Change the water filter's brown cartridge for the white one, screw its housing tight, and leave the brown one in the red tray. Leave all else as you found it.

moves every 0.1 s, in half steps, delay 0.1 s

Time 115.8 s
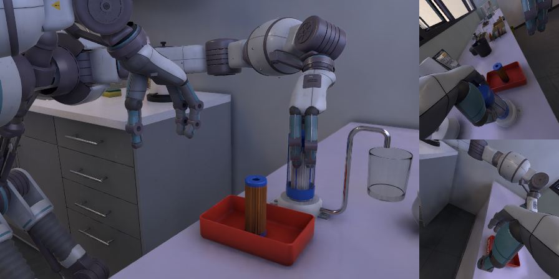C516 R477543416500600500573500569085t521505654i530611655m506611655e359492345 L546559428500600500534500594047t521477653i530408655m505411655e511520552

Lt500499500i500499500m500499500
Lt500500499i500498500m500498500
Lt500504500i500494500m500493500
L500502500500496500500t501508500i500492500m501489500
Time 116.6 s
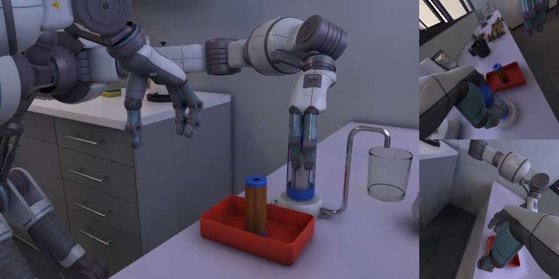C516 R476543416500600500573500569085t521505654i530611655m506611655e359492345 L545559428500600500527500596071t521487653i529395655m506397655e511518554

L498496501500424500500
L497498499497428499500e493436531
L497500499499430498500
L497498499500430500500
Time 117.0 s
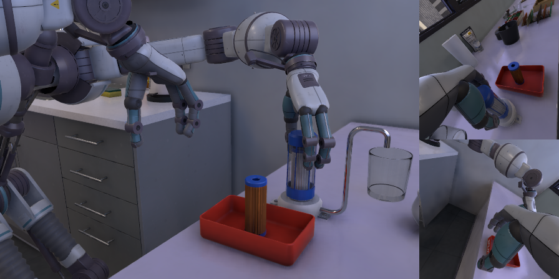C516 R476543416500600500573500569085t521505654i530611655m506611655e359492345 L545559429499600501475499597072t521488653i529396655m506396655e510508563

L499498498500428500500
L499500498500424500500
L499500498501416497500e496482463
L499500498502408499500
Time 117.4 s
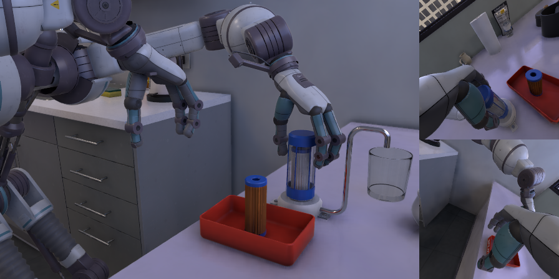C516 R476543416500600500573500569085t521505654i530611655m506611655e359492345 L545559429499600500430499571072t521488653i529396655m506396655e508497561

L499502498502400499500e490478418
L501502497504394498500
L501500497504392498500e479480385
L498500496504390498500e472480378
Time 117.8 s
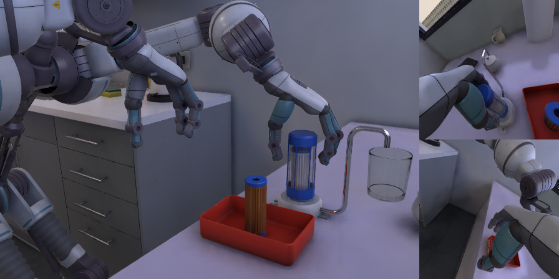C516 R476543416500600500573501569085t521505654i530611655m506611655e359492345 L545559429499600499400499509072t521488653i529396655m506396655e506494547

L500500500504390498500e467486371
L499498498504390500500t500497500i500501500m500502500
L498502501504390500500t500494500i500504500m500505500e461512378
L500500500504394500500m500505500
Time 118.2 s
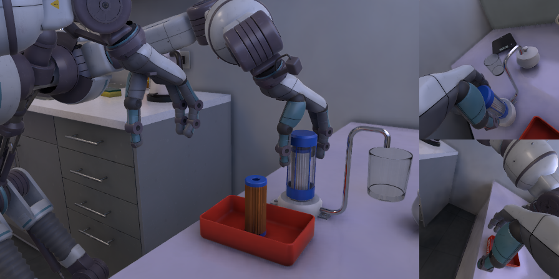C516 R476543416500600500573501569085t521505654i530611655m506611655e359492345 L545559429499600498423499436071t521488653i529396655m506396655e501493523

L500498500504412500500t500495500i500504499m500506499e462518407
L498504501503436501500t500496500i500505499m500506499e469508429
L498498501502464499500t500496500i500505500m500505500
Lt500497500i500505500m500504500
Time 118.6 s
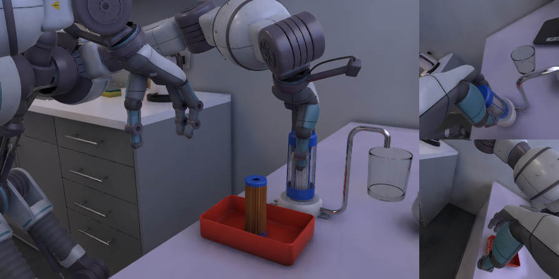C516 R476543416500600500573500569085t521505654i530611655m506611655e359491345 L545559429500600499479499402057t522481653i529403654m506405654e493495504

L498502501t500497500i500504500m500504500
Lt500496500i500504500m500505500
Lt500501500i500504500m500505500
L500500500501516502500i500499500m500505500
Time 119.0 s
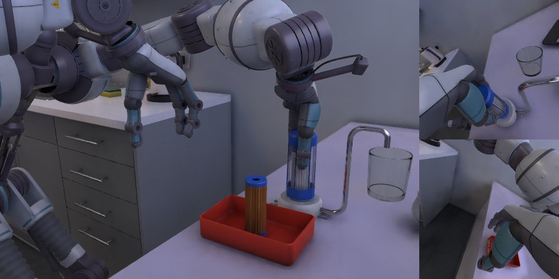C516 R476543416500600500573500569085t521505654i530611655m506611655e359492345 L545559429500600500482500402050t522479653i529407654m506410654e493495503

L500500500501538502500t500492499i500504499m500502499e518500534
L500500500500566500500t501477496i500513498m500506498e533502564
L502500499499592498500t503465491i500522495m500511496
L500498500497606499500t503464490i500524494m501512496
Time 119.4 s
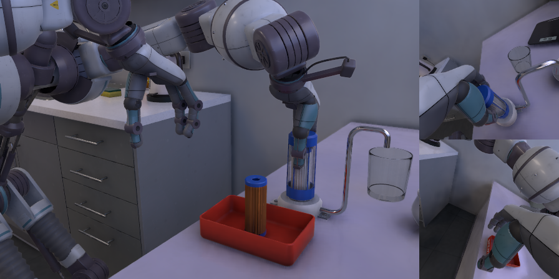C516 R476543416500600500573500569085t521505654i530611655m506611655e359492345 L545559429499600501457500410046t522476653i529408654m506411654e496495510

L500498500497610499500t504464490i500525494m501514496e531468613
L500498500498610501500
L500498500498612501500e526490617
L500498500496610502500
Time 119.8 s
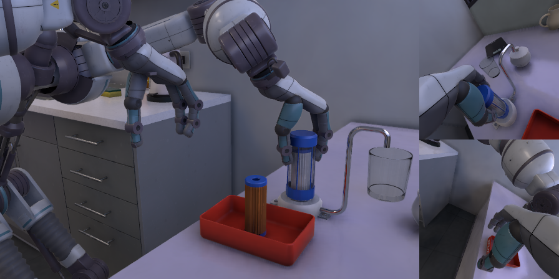C516 R476543416500600500573500569085t521505654i530611655m506611655e359492345 L545559429500600502403500475045t521475653i530409654m506412654e504490537

L497498499496610502500e521518615
L497498499496604502500
L497496499496596502500e514538583
L497496499496586502500
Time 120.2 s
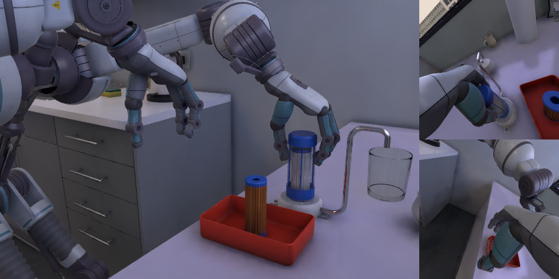C516 R477543416500600500573500569085t521505654i530611655m506611655e359492345 L546560429500600502413500549045t521475653i530409654m505412655e507495557

L497496499496578502500e509540544
L497496499496574502500
L499496498499570503500
L499496498499568503500
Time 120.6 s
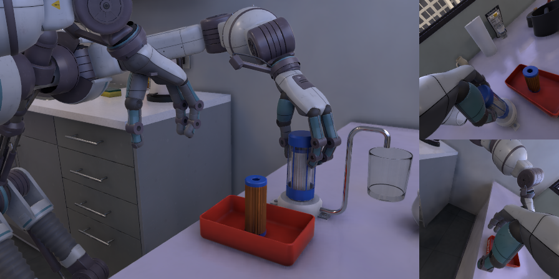C516 R477543416500600500573500569085t521505654i530611655m506611655e359492345 L546560429501600501453500588045t520475653i530409654m505412655e509505563

L497496499498570501500t506464490
L498498501498572501500e507552474
L498498501500576500500
L497498499500572500500t502481497i499513498m500507498
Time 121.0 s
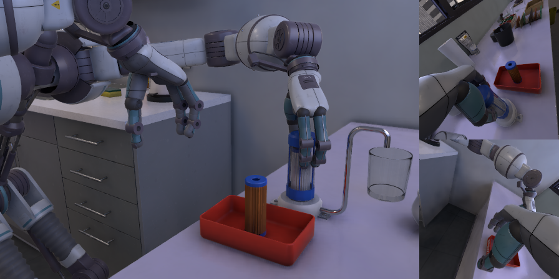C516 R477543416500600500573500569085t521505654i530611655m506611655e359492345 L546560429500600500495500600045t521475653i530409654m505412655e510513561

L497498499500562500500t499500500i500501500m500501500
L498498501500542500500t499500500i500499500m500499500e499510455
Lt499500500
Li500499500m500499500
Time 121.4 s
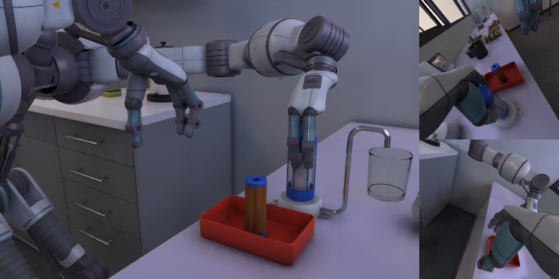C516 R477543416500600500573500569085t521505654i530611655m506611655e359492345 L545560428500600499538500592048t521478653i530408655m505411655e510520550

L499500503501500502500t500500499i500499500m500499500
Lt500504500i500495500m500494500
Lt501507500i500492500m501489499
L500500500502496499500t501509500i500490500m501487499
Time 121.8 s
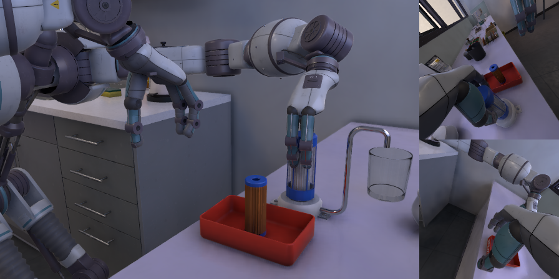C516 R476543416500600500573500569085t521505654i530611655m506611655e359492345 L545559429499600500540501592052t520479653i530405655m505408655e510520550

L500500500502480499500t501507500i500492500
L500500500500460500500i500496500m500496500
L501500502500438500500i500499500e501470556
L499498503499426498500i500501500
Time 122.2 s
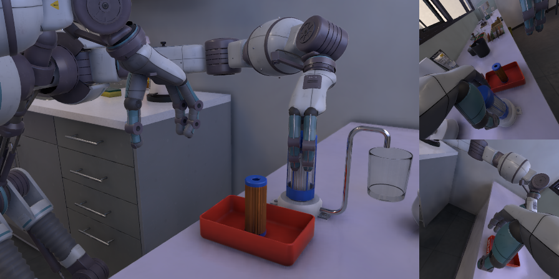C516 R476543416500600500573500569085t521505654i530611655m506611655e359492345 L545560429499600501527499596073t521488653i530395655m506395654e511518553

L498496501497424499500e495442552
L496498500497428499500
L499498498500430500500
L498498496500430500500e489438500
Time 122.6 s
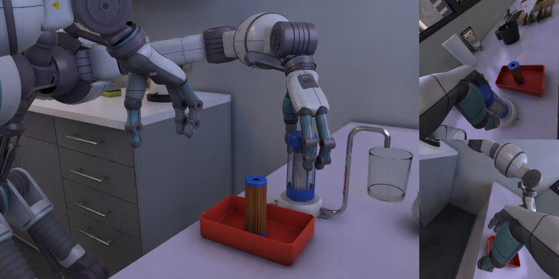C516 R476543416500600500573500569085t521505654i530611655m506611655e359492345 L545559429500600501468499595073t522489653i530396655m506395654e509505563

L499500498500428500500
L497500499499426498500
L498500501501418497500e496482463
L499500498502408499500
